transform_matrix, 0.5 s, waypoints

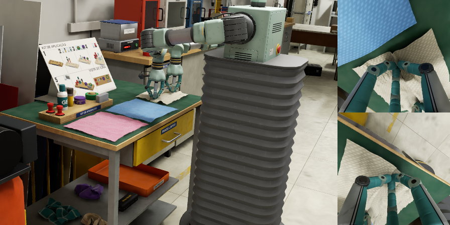R 498 -211 819, 0 0 -100, -100 0 0, 1, tips 0 -14 141, 6 -3 144, -4 -4 144. L 507 -32 818, 1 0 -100, 100 0 1, 4, tips 0 18 144, 5 2 144, -5 3 143. Base. Camera -467 1701 1382, 44 -85 -31, -88 -47 6
right matrix: 0.001 -1.000 -0.001 0.498 -1.000 -0.001 0.003 -0.211 -0.003 0.001 -1.000 0.819; gripper: 0.001; thumb: 0.000 -0.014 0.141; index: 0.006 -0.003 0.144; middle: -0.004 -0.004 0.144
left matrix: 0.004 1.000 0.006 0.507 1.000 -0.004 0.005 -0.032 0.005 0.006 -1.000 0.818; gripper: 0.004; thumb: 0.000 0.018 0.144; index: 0.005 0.002 0.144; middle: -0.005 0.003 0.143
base: 0.000 0.000 0.000

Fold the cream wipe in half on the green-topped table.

right matrix: 0.001 -1.000 -0.002 0.499 -1.000 -0.001 0.003 -0.211 -0.003 0.002 -1.000 0.853; gripper: 0.004; thumb: 0.000 -0.018 0.146; index: 0.002 0.001 0.146; middle: 0.000 0.000 0.146
left matrix: 0.004 1.000 0.005 0.506 1.000 -0.004 0.004 -0.032 0.004 0.005 -1.000 0.853; gripper: 0.014; thumb: 0.000 0.006 0.138; index: -0.018 0.010 0.129; middle: 0.017 0.009 0.129
